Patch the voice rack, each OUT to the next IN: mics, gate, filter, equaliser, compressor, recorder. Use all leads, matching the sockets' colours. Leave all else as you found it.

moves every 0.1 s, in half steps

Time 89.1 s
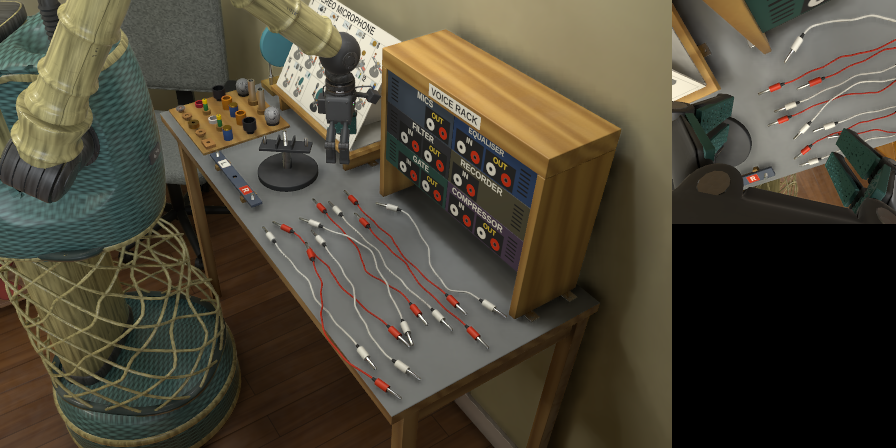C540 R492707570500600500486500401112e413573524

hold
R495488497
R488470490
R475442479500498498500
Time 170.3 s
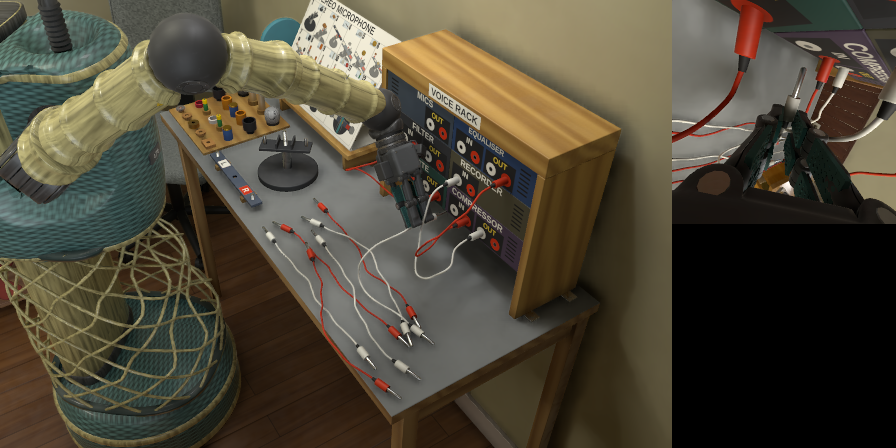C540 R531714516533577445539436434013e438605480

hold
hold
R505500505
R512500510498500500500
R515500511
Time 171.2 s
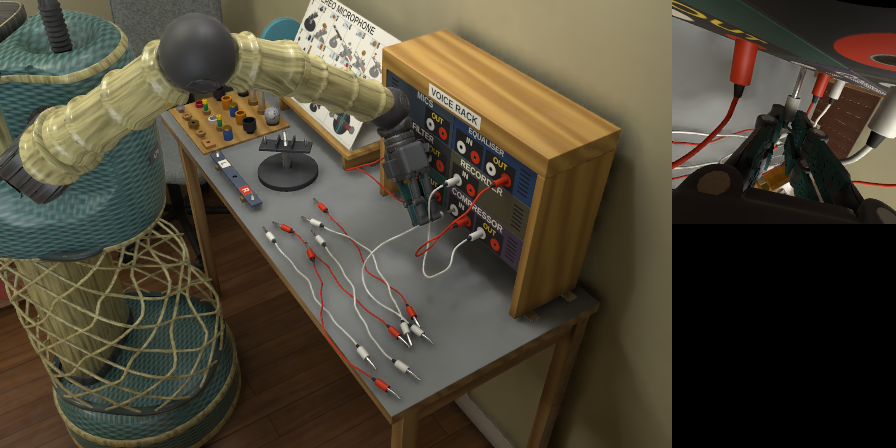C540 R536715519532577444539436434013e441607484

R512500508
hold
hold
hold
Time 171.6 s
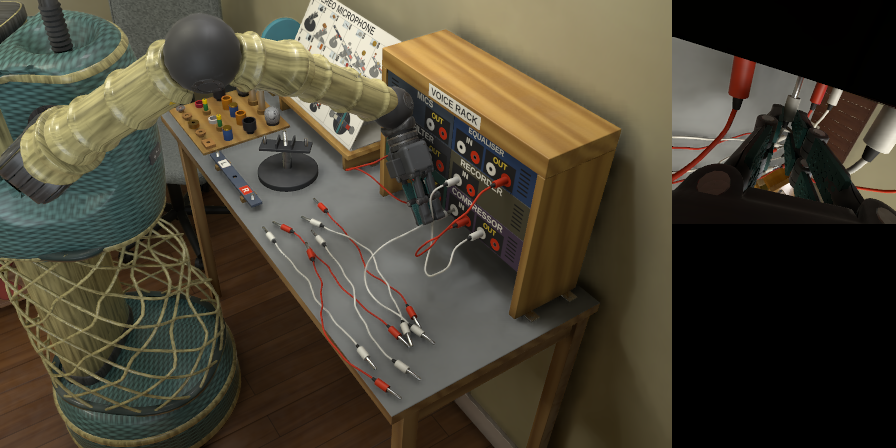C540 R537715520532577444539436434013e442607485

R504500501504492491500e492502479
R511502502511484483500
R511502502514478479500
R513500505513476475500
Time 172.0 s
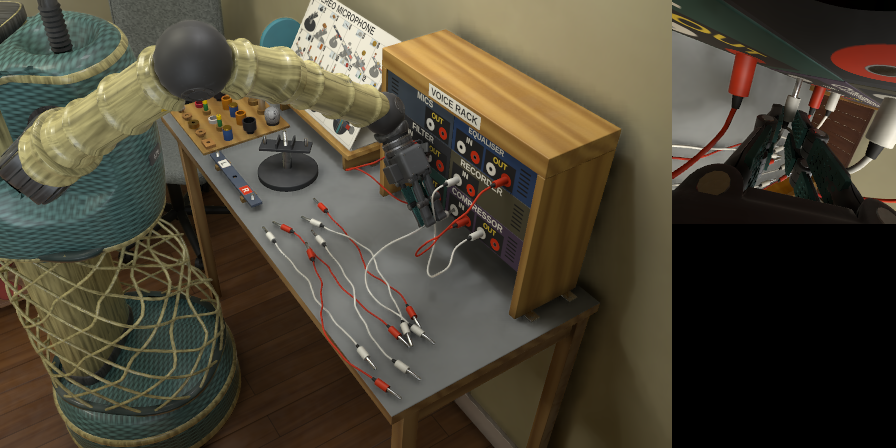C540 R538716519544576452540436434014e439607479

R519500510512482479500
R526498515509488486500
R533498522506492491500
R531500520
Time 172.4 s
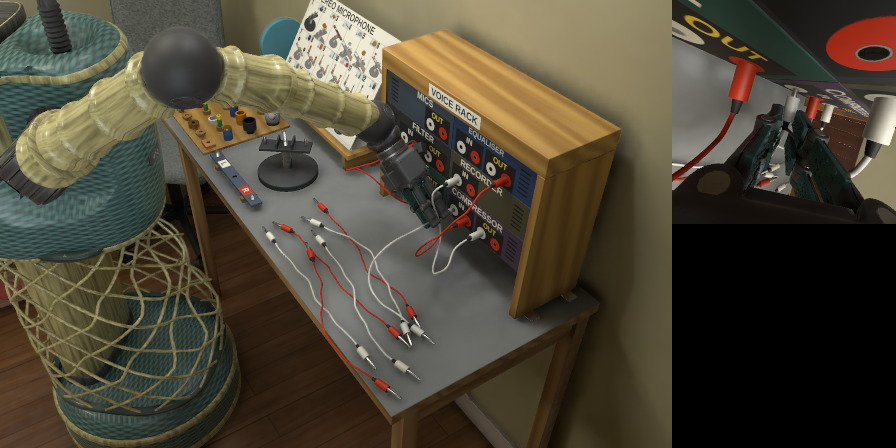C540 R540716520554574461540436434014e437608475

R524498515
R521498514
hold
hold
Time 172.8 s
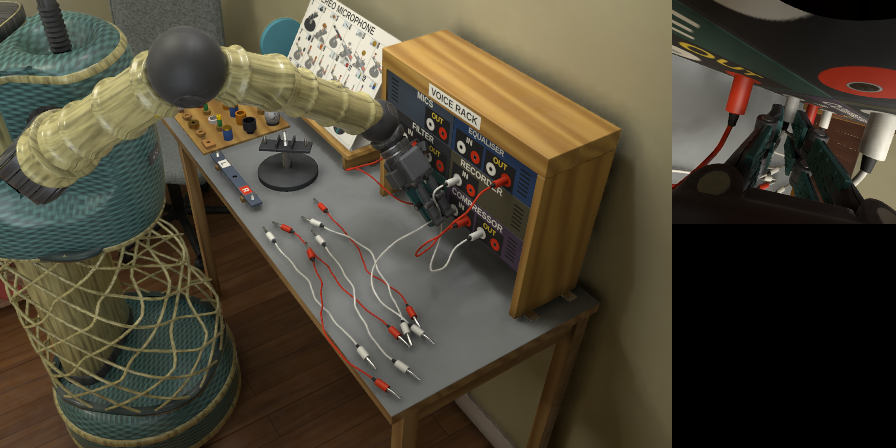C540 R542716522554574461539436434013e438608476

R509498506e500504492
R502498502e498502488
Re496500493
hold
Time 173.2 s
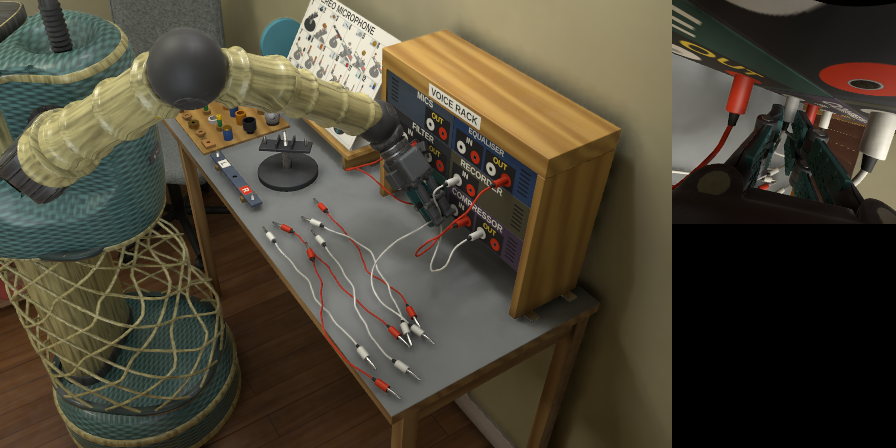C540 R542716522555574461539436434013e438608475

hold
hold
R502498502500498500510
R500498502500500500508
R497492505
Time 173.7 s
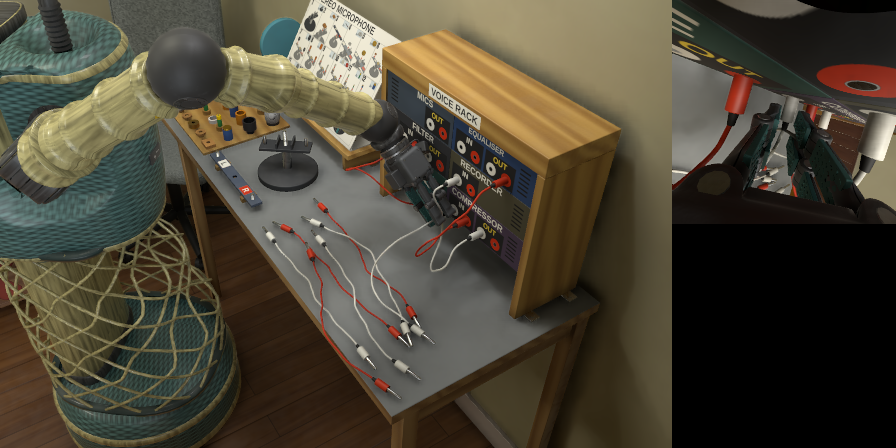C540 R542716522555574461540436434022e438608475

R488484509
R469462517e479476498
R452442522500500500506e464462495
R429430503500504502500e443452479
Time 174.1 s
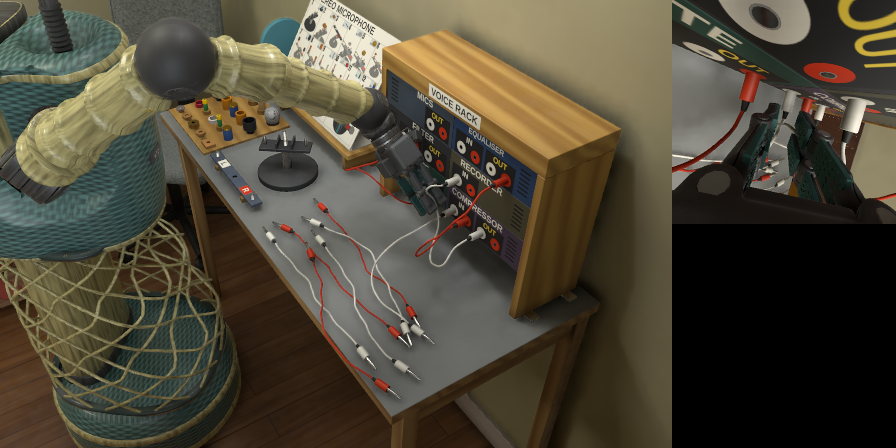C540 R536709525555574461539436434025e433603474

R413434477503512503500e431452463
R420462451512536510500e449472464
R437492436520562518500e477498470
R449510433526576519500e494514471
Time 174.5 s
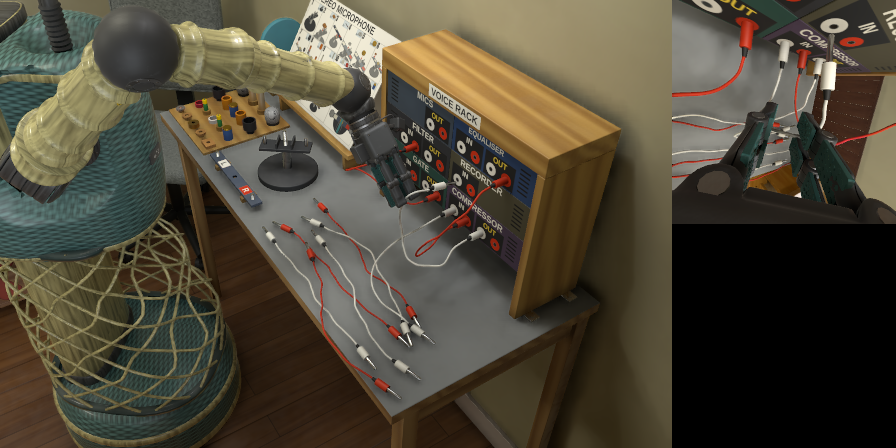C540 R521701516540581456526444421027e423597467

R465510440530578516500e499524467
R473516442532578514500e500530461
R478522443533578509500e494534450
R480528445533576503500e488536441
